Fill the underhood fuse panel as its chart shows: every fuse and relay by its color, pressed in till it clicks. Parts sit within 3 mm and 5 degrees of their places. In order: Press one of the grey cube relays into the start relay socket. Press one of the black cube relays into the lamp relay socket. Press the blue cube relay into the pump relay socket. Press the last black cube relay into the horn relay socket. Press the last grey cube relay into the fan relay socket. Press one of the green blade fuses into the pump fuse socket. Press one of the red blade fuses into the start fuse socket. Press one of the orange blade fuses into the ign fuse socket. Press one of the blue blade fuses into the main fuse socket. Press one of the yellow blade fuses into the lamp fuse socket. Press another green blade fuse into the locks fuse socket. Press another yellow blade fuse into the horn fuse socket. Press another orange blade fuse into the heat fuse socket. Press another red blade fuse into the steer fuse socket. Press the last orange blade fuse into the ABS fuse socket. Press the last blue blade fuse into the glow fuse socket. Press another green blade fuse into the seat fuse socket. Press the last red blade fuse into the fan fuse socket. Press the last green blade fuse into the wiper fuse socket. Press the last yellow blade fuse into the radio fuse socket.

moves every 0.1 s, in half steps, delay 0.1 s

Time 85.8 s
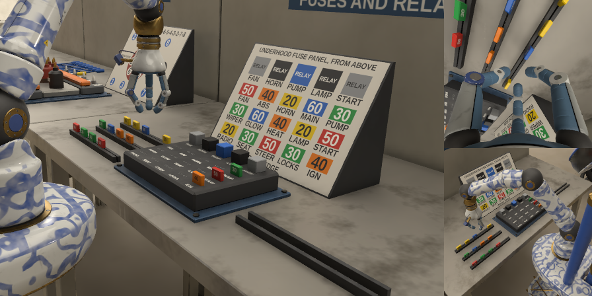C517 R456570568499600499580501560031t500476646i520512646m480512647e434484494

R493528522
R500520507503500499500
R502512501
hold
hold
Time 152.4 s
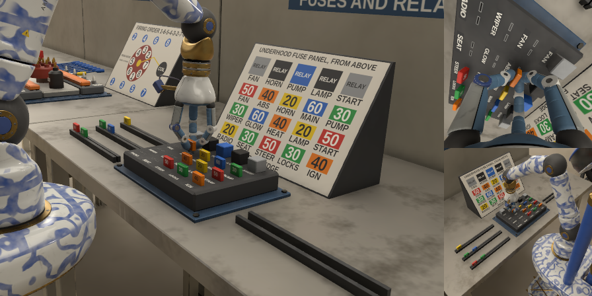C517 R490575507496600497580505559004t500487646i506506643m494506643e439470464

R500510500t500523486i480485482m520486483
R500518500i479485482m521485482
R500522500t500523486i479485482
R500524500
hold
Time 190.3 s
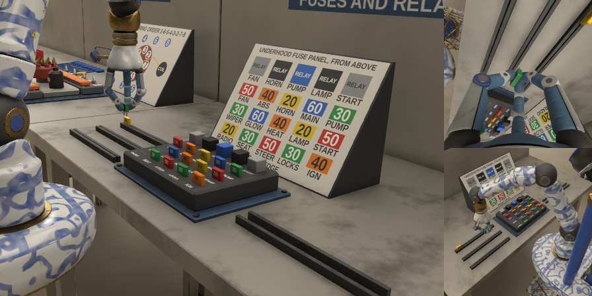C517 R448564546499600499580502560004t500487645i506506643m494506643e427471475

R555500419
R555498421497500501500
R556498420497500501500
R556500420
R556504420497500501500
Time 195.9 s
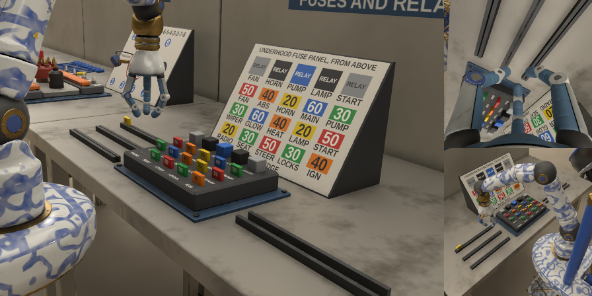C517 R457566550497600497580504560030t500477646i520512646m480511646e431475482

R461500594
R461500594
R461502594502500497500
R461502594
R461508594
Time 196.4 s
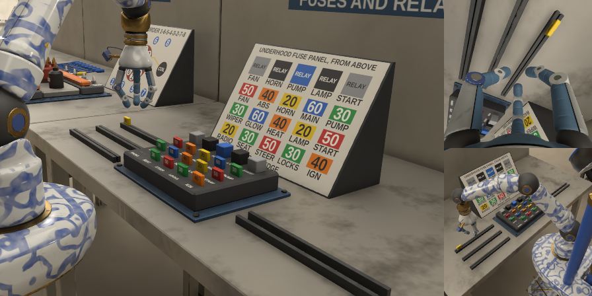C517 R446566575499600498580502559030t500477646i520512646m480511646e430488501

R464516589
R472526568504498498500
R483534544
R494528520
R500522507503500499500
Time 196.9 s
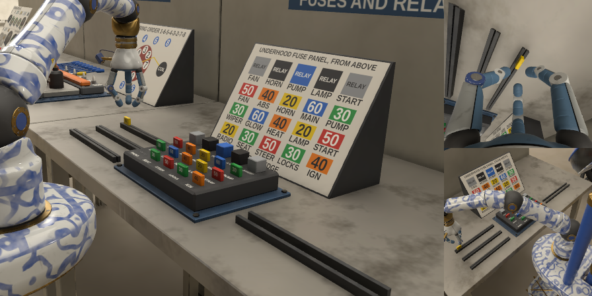C517 R438572593500600499580501560030t500477646i520512646m480511646e427504514

hold
R500504500
hold
hold
hold
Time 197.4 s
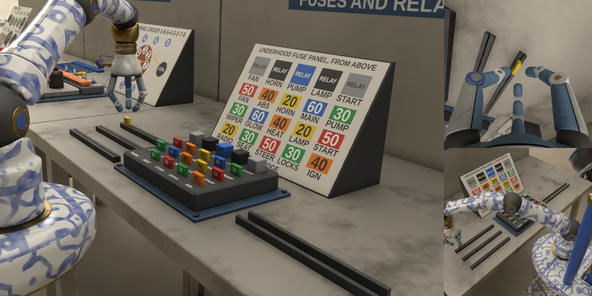C517 R438575594500600500580500560030t500477646i520512646m480511646e427504513

R501510498
R503522499
R503532499
R500536500t500502500i498499500m502499500
R500530500t500508500i493496500m507496500
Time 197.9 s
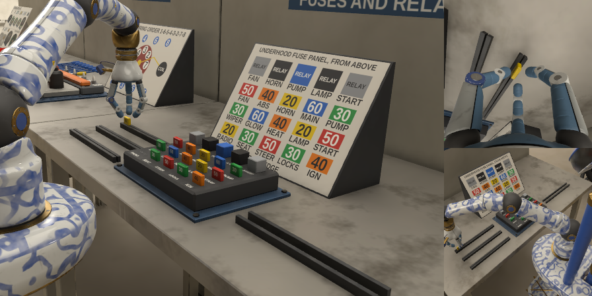C517 R438582594500600500580500560028t500478646i519512646m481511646e428505514

R500522500t500511500i490494500m510494500
R500512500t500507500i495496500m505497500
R500506500t500505498i493496497m507496497
Rt500510495i487492492m513493492
Rt500516491i481488487m519488487
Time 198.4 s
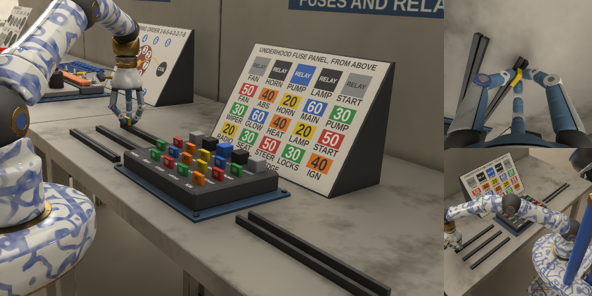C517 R438584594500600500580500560009t500486646i510507645m490507645e428506515

Ri485489489m516489489
Rt500517491i489489492m512489492
Rm511489492
hold
R500498500i490489492m510488492
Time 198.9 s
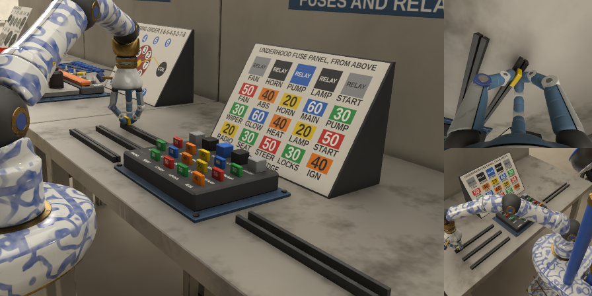C517 R438584594500600500580500560004t500487646i506506644m494506644e428506515

R500488500
R501474498
R502452494i491488492m509487492
R506436484
R511432459
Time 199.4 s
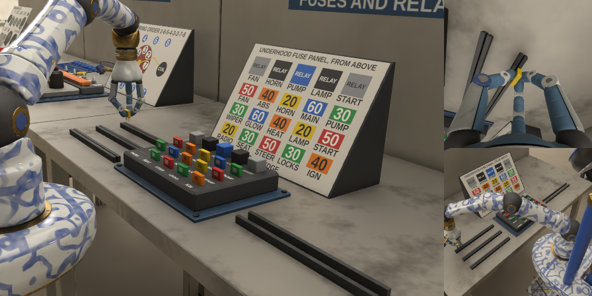C517 R439573591500600500580500560004t500486646i506506644m494505644e427502512

R518436433499502502500
R525452413t500517490i492487492m508486492
R528472404
R529488399496500502500
R529496396t500518490i493487493m507486492
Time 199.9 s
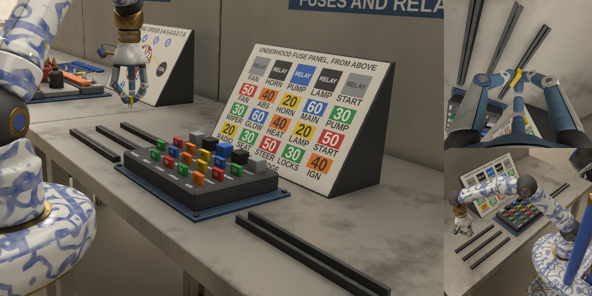C517 R445565570500600500580500559004t500486646i506505644m494505644e429481493

R529498396496500502500
R529498396
R529500396498500503500i494487494m506486493
R529502396
R530500397496500502500
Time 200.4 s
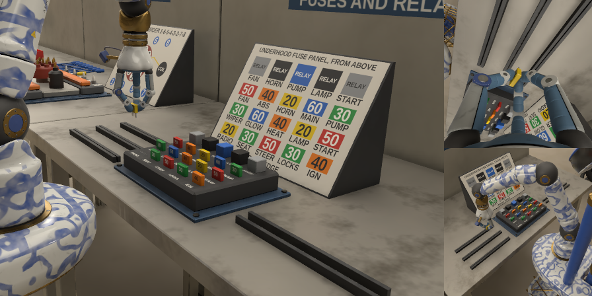C517 R453564543498600500580502559004t500486646i506505644m493505644e427470473

R530500397
R529500396496500502500t500519489i495487494m505485493
R529500396
R528504401
R525510409496500502500
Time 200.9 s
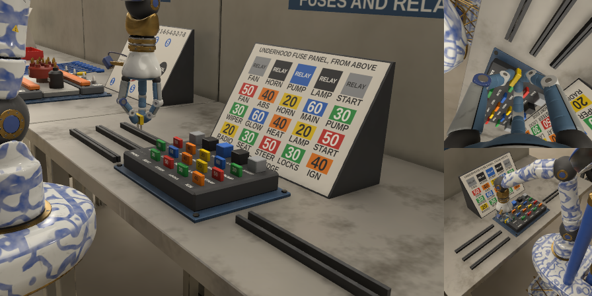C517 R461565516497600499580503559004t500486646i506505644m493505644e422465456

R521518430
R514524454i496486494m504486494
R507522478
R503516492
hold
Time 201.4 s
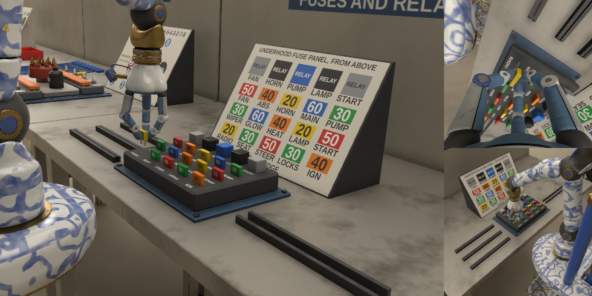C517 R464570505496600497580505559004t500486646i507505644m493505644e422464454

R500502500
hold
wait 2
R499508502500498500500t500520488i497487494
R501516503501496498500
R502516501
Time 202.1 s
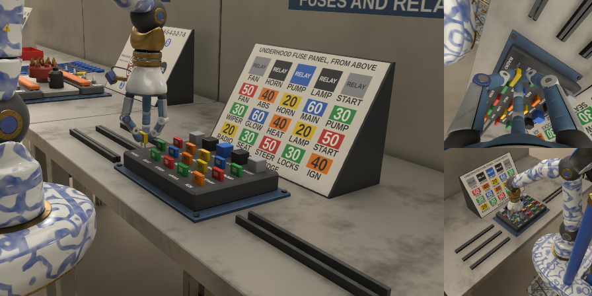C517 R464571505497600497580505560004t500486646i507505644m493505644e422464455

R500514500
R500512500
R500512500
hold
hold
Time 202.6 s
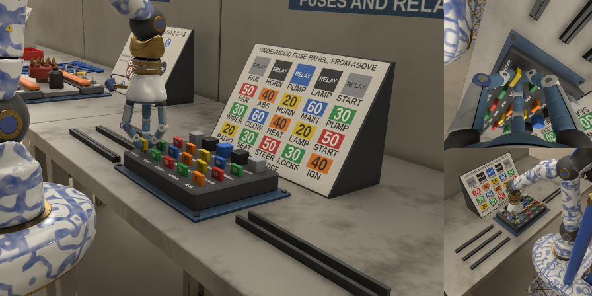C517 R464575505497600497579504561004t500486646i507505644m493505644e423465456

R500504500
hold
Rt500526483i493485492m508484491
R500510500t500529480i488482489m512482488
R500518500t500528481i488482488m513481487
R500522500
R500526500
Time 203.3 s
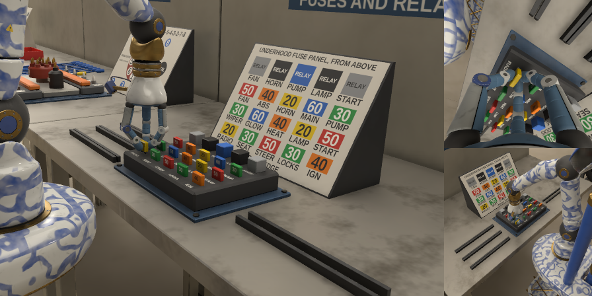C517 R464576505497600498579504561003t500486645i506505644m494505644e424465457

Rt500523486i478486480m523486480
R500512500
R502506501
R502498501i479485481m522485481
R502496501t500523487i479485482
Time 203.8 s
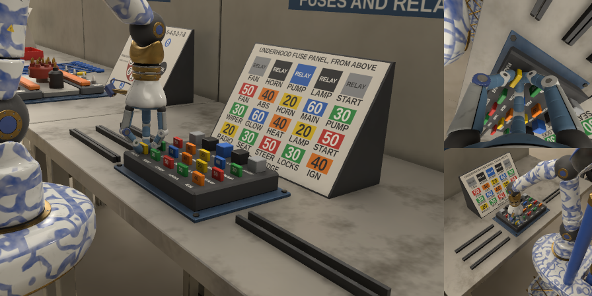C517 R464577505497600497579504561003t500487645i505506643m495505643e424465457

hold
hold
R502500501t500512494i488492492m512492492
Rt500500499i499500500m501500500
Rt500499500i501500500m499500500
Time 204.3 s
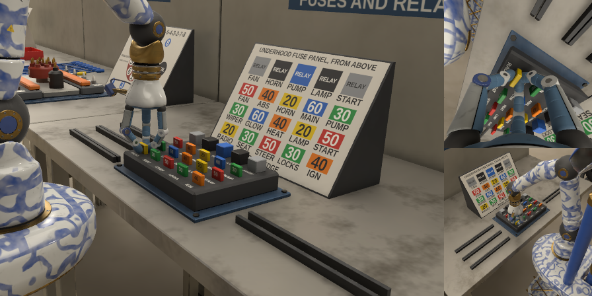C517 R464577505497600497579504561006t500485646i506506644m494506644e424465457

Rt500499500i501501500m499501500
Rt500499499i501501499m499501499
Rt500498499i502501499m498501499
R500498500t500493500i509504501m491504501
R500490500t500491501i510504502m490504502
R500476500t500494501i510504503m490504503
R501464498t500499501
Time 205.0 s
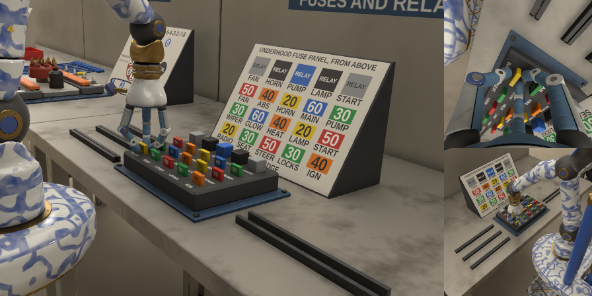C517 R464575505497600498579504561024t500476646i515510645m485510645e423464456

R502442497i504501501
R508424491t500498501i505502501m495503501
R521416476t500491500i510505500m491505500
R538418458t500486500i513507500m486507500
R553432442t500486500i513508500m487507500
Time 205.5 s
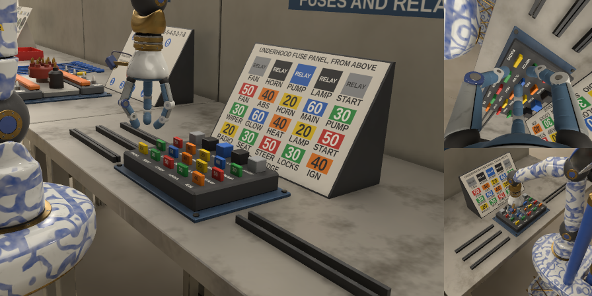C517 R469555500497600498579503561046t500468647i527515646m474515646e417463447

R564448430
R570464424i505503500
R572476421
R573484419m499501500
R573490419
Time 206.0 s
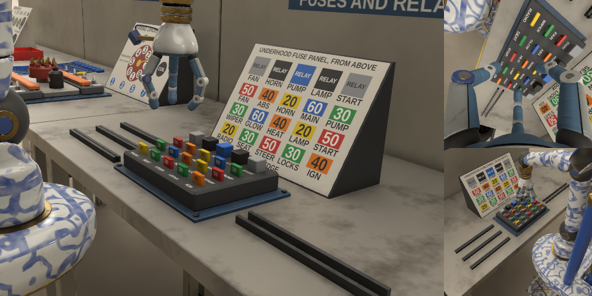C517 R487546480497600498579504561066t500459647i536521646m465520647e419463445

R575494418
R576498419
R576500419
R573500419
R571500423
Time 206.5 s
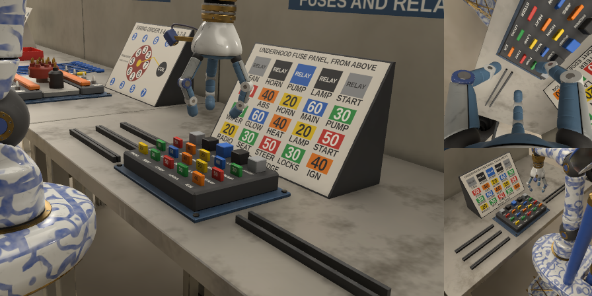C517 R505545461497600498579504561066t500459647i536521646m465521647e430465449

R567502429
R553502442
R539500456
R525500473
R514500486
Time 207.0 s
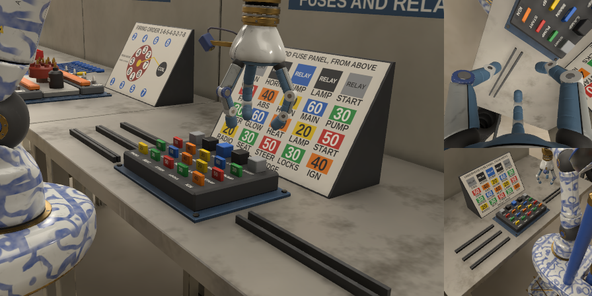C517 R519545445497600498579504561066t500459647i536521646m465521647e441468450

hold
R501500498500500500500
hold
hold
hold
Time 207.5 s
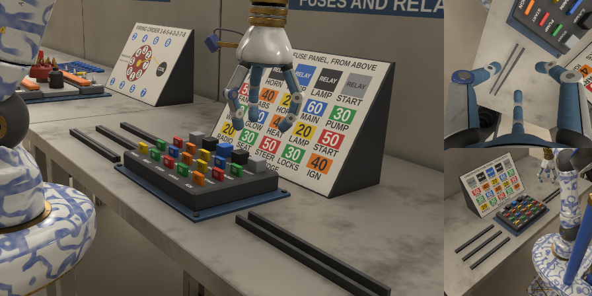C517 R521545444497600498579504561066t500459647i536521646m465521647e442469450

hold
hold
hold
hold
hold
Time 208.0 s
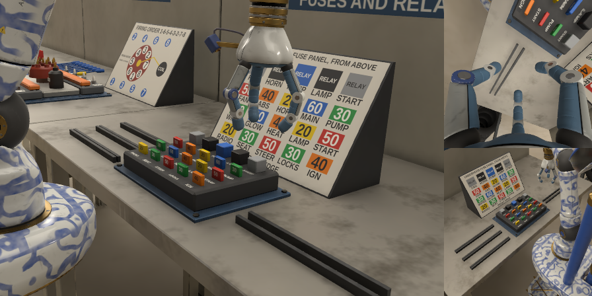C517 R521545444497600498579504561066t500459647i536521646m465521647e442469450

hold
hold
hold
hold
hold
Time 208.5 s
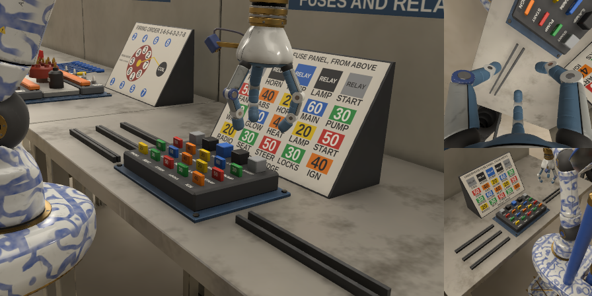C517 R521545444497600498579504561066t500459647i536521646m465521647e442469450

done
